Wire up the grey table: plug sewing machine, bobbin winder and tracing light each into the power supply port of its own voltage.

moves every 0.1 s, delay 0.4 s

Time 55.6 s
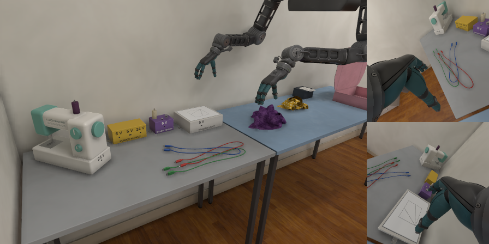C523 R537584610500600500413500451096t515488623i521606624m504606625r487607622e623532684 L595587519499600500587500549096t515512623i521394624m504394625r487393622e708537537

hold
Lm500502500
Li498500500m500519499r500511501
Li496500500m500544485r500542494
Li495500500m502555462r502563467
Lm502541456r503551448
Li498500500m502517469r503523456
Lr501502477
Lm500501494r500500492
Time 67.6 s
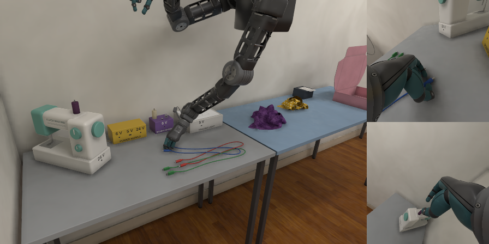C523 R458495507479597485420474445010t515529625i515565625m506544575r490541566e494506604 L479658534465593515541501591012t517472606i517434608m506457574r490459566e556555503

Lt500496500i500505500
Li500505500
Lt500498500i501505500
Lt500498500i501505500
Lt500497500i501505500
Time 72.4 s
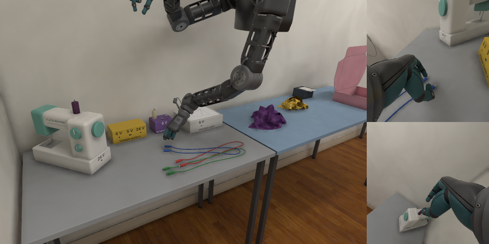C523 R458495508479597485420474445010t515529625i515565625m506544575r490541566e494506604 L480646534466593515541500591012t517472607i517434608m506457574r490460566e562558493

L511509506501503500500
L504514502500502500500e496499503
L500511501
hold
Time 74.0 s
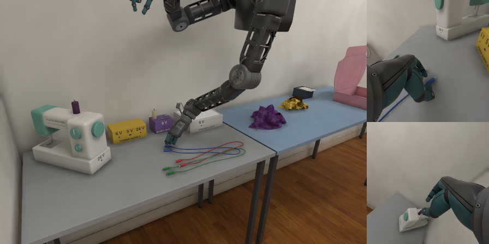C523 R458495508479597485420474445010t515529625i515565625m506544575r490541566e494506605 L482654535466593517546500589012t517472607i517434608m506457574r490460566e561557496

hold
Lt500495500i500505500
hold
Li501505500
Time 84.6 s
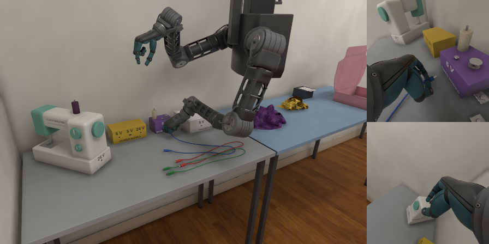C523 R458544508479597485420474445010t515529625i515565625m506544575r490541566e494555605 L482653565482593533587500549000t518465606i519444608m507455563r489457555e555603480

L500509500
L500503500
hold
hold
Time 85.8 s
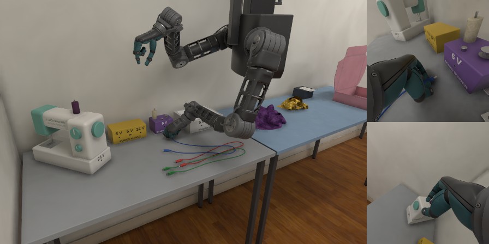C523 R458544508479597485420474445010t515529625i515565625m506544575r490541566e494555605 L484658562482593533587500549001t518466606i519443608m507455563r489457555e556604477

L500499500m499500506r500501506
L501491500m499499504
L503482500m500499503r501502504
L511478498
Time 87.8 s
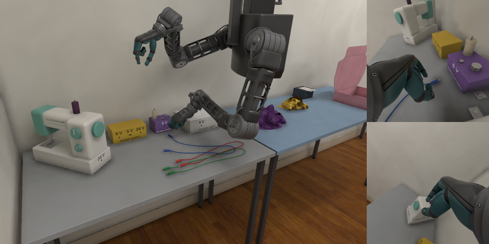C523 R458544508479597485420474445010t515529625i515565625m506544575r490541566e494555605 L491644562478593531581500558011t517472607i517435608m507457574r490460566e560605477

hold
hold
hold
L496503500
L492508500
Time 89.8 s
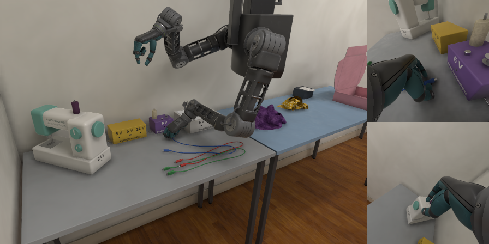C523 R458544508479597485420474445010t515529625i515565625m506544575r490541566e494555604 L483658562477593530580500561011t517472607i517435608m507457574r490460566e557605482

L500506500
L500500500
L500499499
Lt500501500
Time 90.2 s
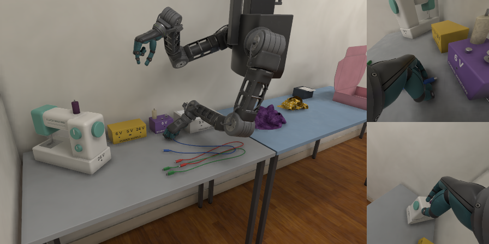C523 R458544508479597485420474445010t515529625i515565625m506544575r490541566e494555604 L483660562477593529579500561011t517472607i517435608m507457574r490460566e557605483

hold
hold
hold
Lt500497500i500504500
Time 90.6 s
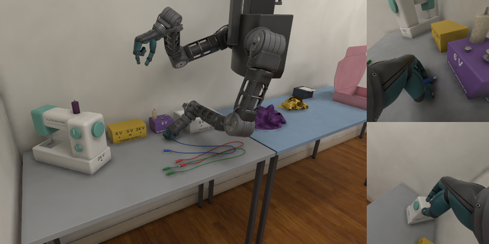C523 R458544508479597485420474445010t515529625i515565625m506544575r490541566e494555604 L483660562477593529579500561011t517471607i517435608m507457574r490460566e558605484

Lt500495500i500505500
Li501505500
Lt500497500i501505500
Lt500498500i501505500
Lt500498500i500505500
Lt500497500i500503500
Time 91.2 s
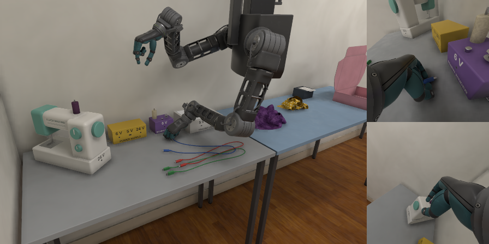C523 R458544508479597485420474445010t515529625i515565625m506544575r490541566e494555604 L483660562477593529579500561006t517469606i518438608m507457574r490460566e558605484

Lt501498498i501504498r500500499
Lt501493495i502508494m500500497r500500497
Lt502488492i503513491
Lt501488494i502511493m500500497r500500497
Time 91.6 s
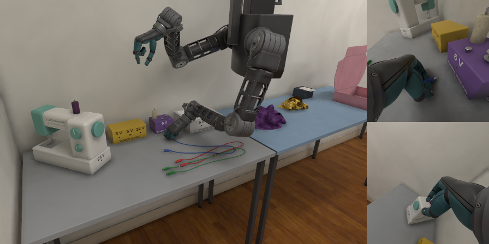C523 R458544507479597485420474445010t515529625i515565625m506544575r490541566e494555604 L483660562477593529579500561002t517467607i518443608m507457574r490460566e558605484

Lt501487494i503513493m500500497r500500497
Lm500500497
Lm500500497r500500497
Lm500500497r500500497
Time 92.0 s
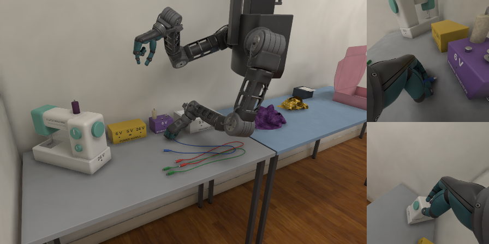C523 R458544508479597485420474445010t515529625i515565625m506544575r490541566e494555604 L483660562477593529579500561000t518465605i519444607m507457571r490460563e558605484

hold
L500492500m500500497r500499498
L500481499500501500500
L501470496500505500500
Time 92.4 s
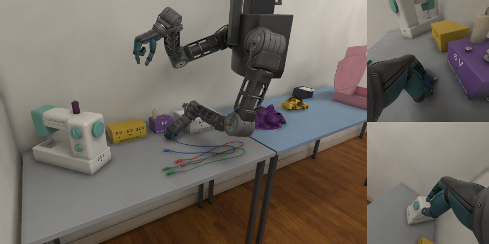C523 R458544508479597485420474445010t515529625i515565625m506544575r490541566e494555604 L483660562477593529579500561000t518465606i519445608m507456568r490460560e558605484

L503465491500510500500m500499498r499499499e497495475
L501479495501510500500e495495479
L497501503501508499500
L495514510r500499499
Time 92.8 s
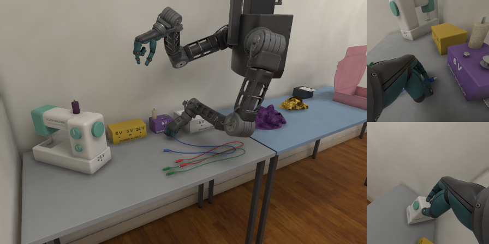C523 R458544508479597485420474445010t515529625i515565625m506544575r490541566e494555604 L484656562477593529579500561000t518465606i519445608m507456565r490459557e558605483

L495515511500502500500
L497510506
hold
hold
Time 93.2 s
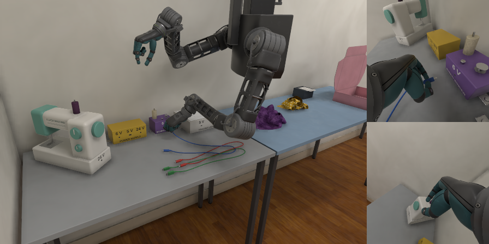C523 R458544507479597485420474445010t515529625i515565625m506544575r490541566e494555604 L484649561482593533587499550000t518465606i519445608m507455563r489458556e556603476

hold
L497500504500499500500
L494500509499498499500
L491499514499498499500
L490499516498498499500
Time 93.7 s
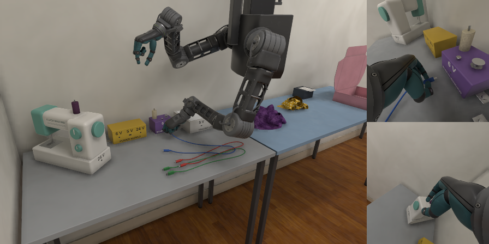C523 R458544507479597485420474445010t515529625i515565625m506544575r490541566e494555604 L483653564482593533587500549000t518465606i519445608m507455563r490457556e555604479

L492499515
L493499512499498500500
L495500508
L497500505
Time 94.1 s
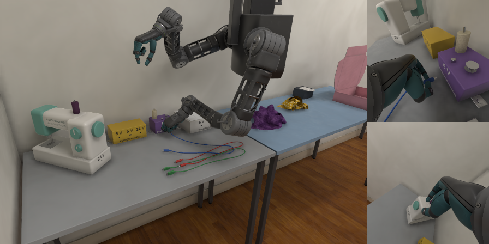C523 R458544508479597485420474445010t515529625i515565625m506544575r490541566e494555604 L480653568482593531586499551000t518465606i519445608m507455563r490457556e553604483

L498499504
L498499503
L497499504
L497499505
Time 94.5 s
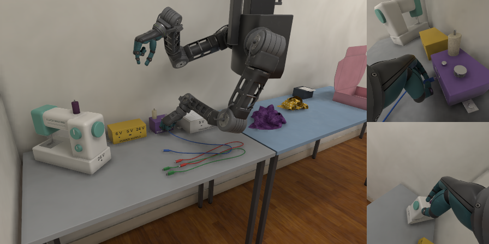C523 R458544508479597485420474445010t515529625i515565625m506544575r490541566e494555604 L477653572482594530585500553000t518465606i519445608m507455563r490457556e551604490

hold
hold
L498499503
hold
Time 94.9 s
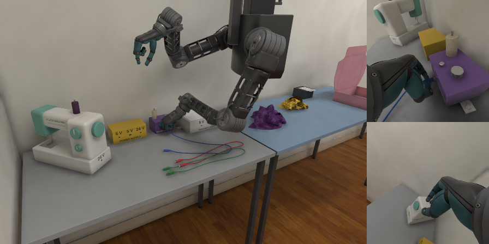C523 R458544507479597485420474445010t515529625i515565625m506544575r490541566e494555604 L477652573482594529585500553000t517465606i519445608m507455563r490457556e550603492

Lt503485491i504515489
L498498505500499500500t504480488i505519486e495498504
L497498508500497500500i505520485
L496497510500496500500t504478487i505521485
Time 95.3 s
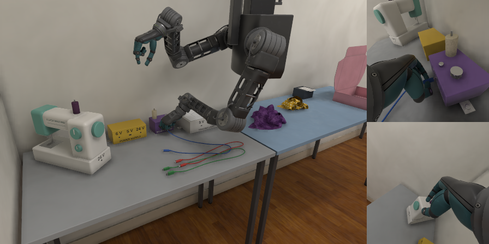C523 R458544507479597485420474445010t515529625i515565625m506544575r490541566e494555604 L477652573482594529585500553000t516465606i519445608m507455563r490457556e550603492

L496496511501496500500
L495496512501497500500
L494496513501498500500t505479487i505521484
hold
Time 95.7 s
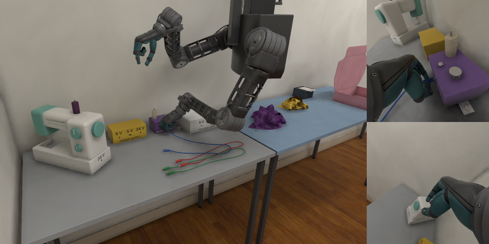C523 R458544507479597485420474445010t515529625i515565625m506544575r490541566e494555604 L477653574481594528583500555000t516465606i519445608m507455563r490457556e549603493

hold
L497497509501500501500
hold
hold
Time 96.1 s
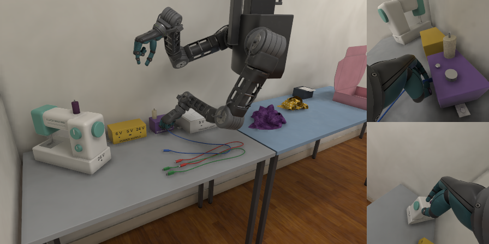C523 R458544507479597485420474445010t515529625i515565625m506544575r490541566e494555604 L476652575481594527581500559000t515464606i518444609m507455563r490457556e549603497

L497497506500502500500
L498498503500503500500
L498499501501504500500
L499500499501504500500
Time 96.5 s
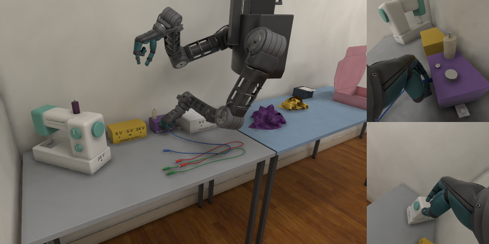C523 R458544507479597485420474445010t515529625i515565625m506544575r490541566e494555604 L476652575480594528581500559000t515464606i518444609m507455563r490457556e549603497

L499500497
L500501497500502500500
hold
hold
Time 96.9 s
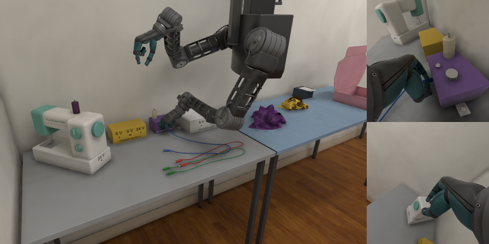C523 R458544507479597485420474445010t515529625i515565625m506544575r490541566e494555605 L476652575481594529583499555000t515464606i519445609m507455563r490457556e549603495

hold
Lt502483490i503516489
Lt501494497i501506497
Lt500501500i500499500
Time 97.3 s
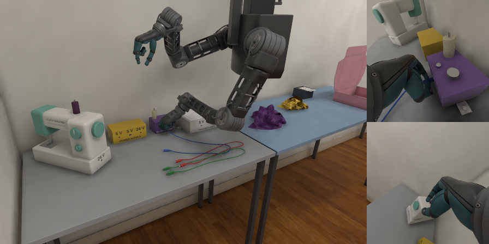C523 R458544508479597485420474445010t515529625i515565625m506544575r490541566e494555605 L476652575482594530585499553000t517465606i519445608m507455563r490457556e550603493

Lt500503500i499497500
Lt500505501i499495500
Lt500506500i499492499m500501505r500502504
Lt500505499m500502507r500503506
Lt501499499i500497499m500501509r500503507
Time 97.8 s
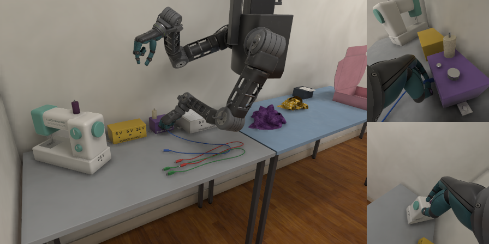C523 R458544508479597485420474445010t515529625i515565625m506544575r490541566e494555604 L476652575482594530584499554001t517466607i519444609m507455563r490457556e550603493

L500498500t501500500i500497500r500501506
L503489495500498500500i500498500m499499504
L507478489500494500500t500501500r500499503
L513472479500486501500e509503494
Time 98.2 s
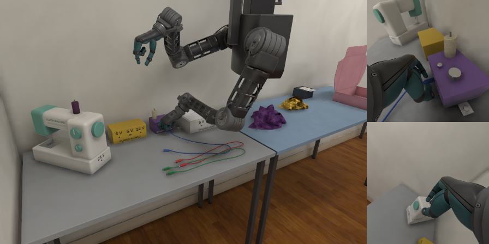C523 R458544508479597485420474445010t515529625i515565625m506544575r490541566e494555604 L476653574482594529584499554011t517473606i518436608m507457568r490460560e550603493

L517471471500477501500m500500501e513504497
L517477462500471501500e516505499
L514486457500469501500e517505499
L510495452500469501500e517505498
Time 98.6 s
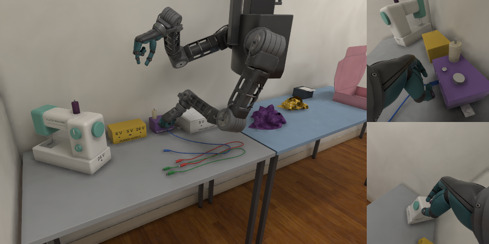C523 R458544507479597485420474445010t515529625i515565625m506544575r490541566e494555604 L478646571480594529581499559012t518472606i518434608m506456573r490460566e551603492

L508501450500469501500e516504497
L507505450499469500500e514503497
L506507452499471500500e512502498
L504512461499476501500e511502499
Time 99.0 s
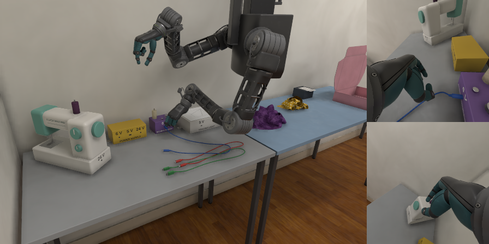C523 R458544508479597485420474445010t515529625i515565625m506544575r490541566e494555605 L483638554469593519552500586012t518472606i518434608m506457574r490460566e557605490

L503518471499483501500e509502500
L502521485499490500500e506501501
L501520494
L500512499
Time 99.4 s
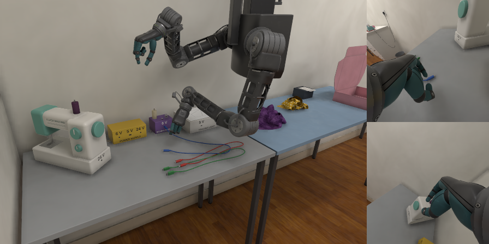C523 R458544508479597485420474445010t515529625i515565625m506544575r490541566e494555605 L485640534463593505512500599012t518472606i518434608m506457574r490460566e563607488

hold
hold
L497504498
L493509495
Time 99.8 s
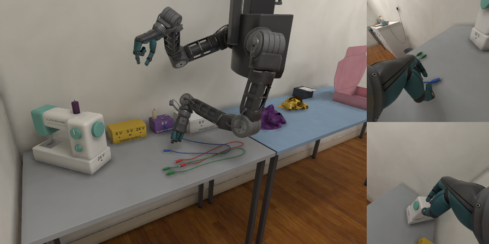C523 R458544508479597485420474445010t515529625i515565625m506544575r490541566e494555605 L486648528463593499500501600012t518472606i518434608m506457574r490460566e566607488

L489513491
L487516489
L489517490
L493517493501501500500
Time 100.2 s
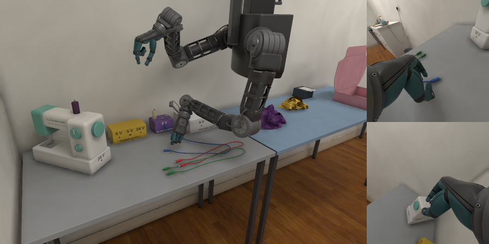C523 R458544508479597485420474445010t515529625i515565625m506544575r490541566e494555605 L485649527463593499500501600012t518472606i518434608m506457574r490460566e566607488

L497514497
L499511499
L500506501
hold
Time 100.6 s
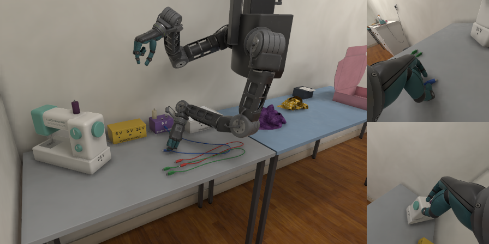C523 R458544507479597485420474445010t515529625i515565625m506544575r490541566e494555605 L480656523463593499500501600012t518472606i518434608m506457574r490460566e564607488

hold
Lt500495500i500505500
hold
Li500505500
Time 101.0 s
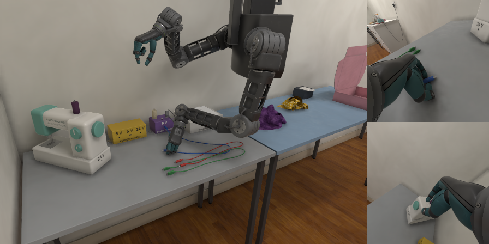C523 R458544508479597485420474445010t515529625i515565625m506544575r490541566e494555605 L480660523463593500501500600012t518472606i518434608m506457574r490460566e565607488

Li501505500
Lt500499500i501505500
Lt500498500i501505500
Lt500497500i500505500
Lt500499499i500502499
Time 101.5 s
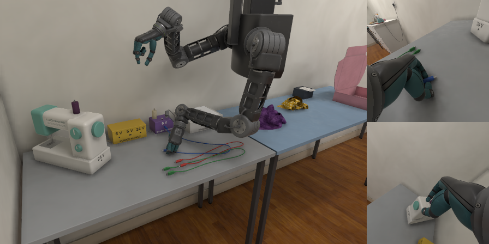C523 R458544508479597485420474445010t515529625i515565625m506544575r490541566e494555605 L480660523463593500501500600005t518467606i518438608m506457574r490460566e565607488

Lt501494496i501507495m500500497r500500497
Lt501489493i502511492
Lt502488493i503512492m500500497r500500497
Lt501487493i502513493m500500497r500500497
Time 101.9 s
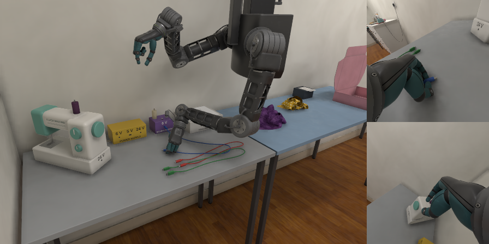C523 R458544507479597485420474445010t515529625i515565625m506544575r490541566e494555605 L480660523463593500501500600001t518466607i519443609m506457574r490460566e565607488

Lt501487494m500500497
Lm500500497r500500497
Li500513492m500500497r500499497
hold
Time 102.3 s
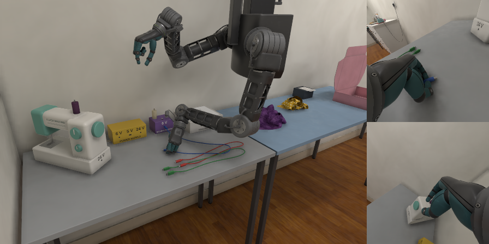C523 R458544508479597485420474445010t515529625i515565625m506544575r490541566e494555605 L480660523463593500501500600000t518465605i519444607m506457571r490460563e565607488

Lt503486492m500500497r500499497
L500499499
L500489500
L497478500500501500500m500499498r500499499e496499493
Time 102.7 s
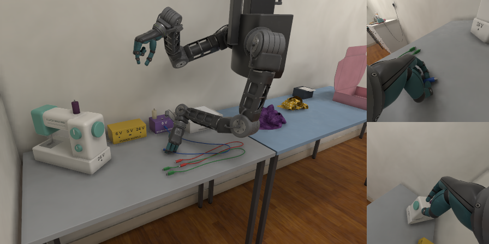C523 R458544508479597485420474445010t515529625i515565625m506544575r490541566e494555605 L480660523463593500501500600000t517465606i522445608m506456567r490459560e565607488

L483473499500509501500
L466475498500519500500
L455481497500526500500
L451488498500529500500e475489475
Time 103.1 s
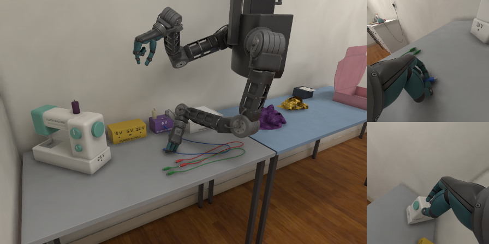C523 R458544508479597485420474445010t515529625i515565625m506544575r490541566e494555605 L480658523463593500501500600000t517465606i521445608m506456565r490458557e565607488

L450492498500529500500e474487475
L449492498501529500500e473485477
L448491498501530501500e474483479
L448492498501530501500e473481482
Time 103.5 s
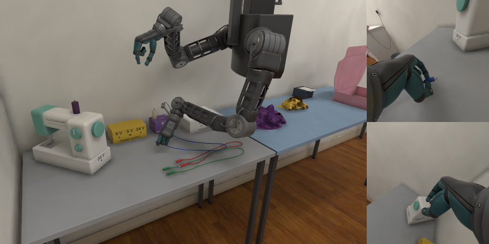C523 R458544508479597485420474445010t515529625i515565625m506544575r490541566e494555605 L468648523464593509524500597000t518465606i521445608m506455563r490457556e558605481

L449496500501529500500e470480488
L452501503501526500500e469481496
L462510509501519501500
L474519513501511501500
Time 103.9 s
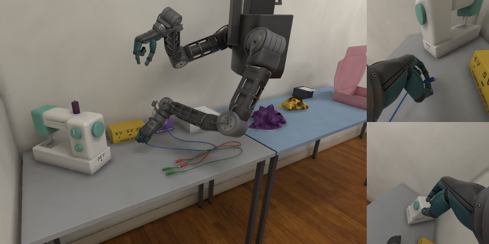C523 R458544508479597485420474445010t515529625i515565625m506544575r490541566e494555604 L447645523470593523561500579000t518465606i521445608m506455563r490457556e546599472

L486522515
L493518512500501500500
L497510506
hold
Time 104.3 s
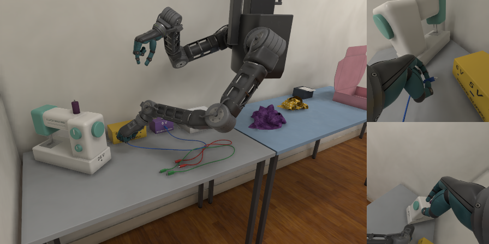C523 R458544507479597485420474445010t515529625i515565625m506544575r490541566e494555605 L430645524480593531584500554000t518465606i521445608m506455563r490457556e534591471

hold
hold
L497501504499499499500
L494501509498497499500
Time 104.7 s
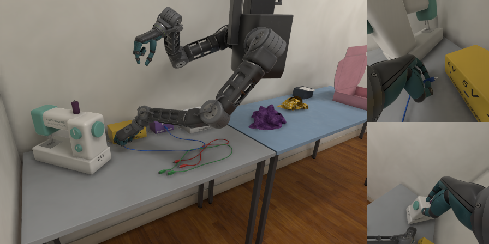C523 R458544508479597485420474445010t515529625i515565625m506544575r490541566e494555604 L424652530481593533587500549000t518465606i521445608m506455563r490457556e531591477

L492499515497496498500t504486492
L491499516497495498500
L491500514497495498500
L493500511497496498500
